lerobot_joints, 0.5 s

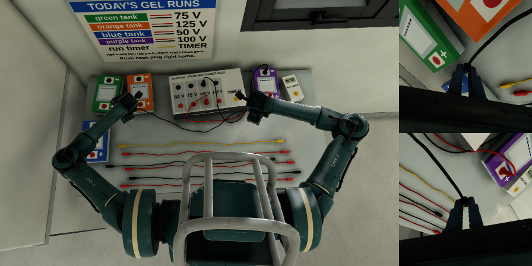R joints 91 41 -102 108 -106 91 6, 457 -212 174, 13 -28 -95, 87 -43 25, 12. L joints 70 54 -89 88 -128 84 -16, 513 403 96, 15 43 -89, -81 -47 -36, 12. Torso joints 455. Base. Camera 60 59 1193, 30 -1 -95, -3 -100 0
{"right_j1.pos": 91.2, "right_j2.pos": 40.9, "right_j3.pos": -102.2, "right_j4.pos": 108.1, "right_j5.pos": -106.0, "right_j6.pos": 91.2, "right_j7.pos": 6.4, "right_grip.pos": 11, "left_j1.pos": 70.3, "left_j2.pos": 53.7, "left_j3.pos": -89.0, "left_j4.pos": 88.3, "left_j5.pos": -127.5, "left_j6.pos": 84.4, "left_j7.pos": -15.7, "left_grip.pos": 11, "t1.pos": 454.7, "forward.pos": 0.0, "left.pos": 0.0, "turn_left.pos": 0.0}

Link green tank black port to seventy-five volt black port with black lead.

{"right_j1.pos": 90.3, "right_j2.pos": 36.3, "right_j3.pos": -94.5, "right_j4.pos": 106.8, "right_j5.pos": -107.6, "right_j6.pos": 84.6, "right_j7.pos": 23.4, "right_grip.pos": 0, "left_j1.pos": 69.4, "left_j2.pos": 57.2, "left_j3.pos": -82.3, "left_j4.pos": 85.9, "left_j5.pos": -124.7, "left_j6.pos": 75.7, "left_j7.pos": -4.8, "left_grip.pos": 0, "t1.pos": 454.7, "forward.pos": -0.1, "left.pos": 0.0, "turn_left.pos": 0.0}
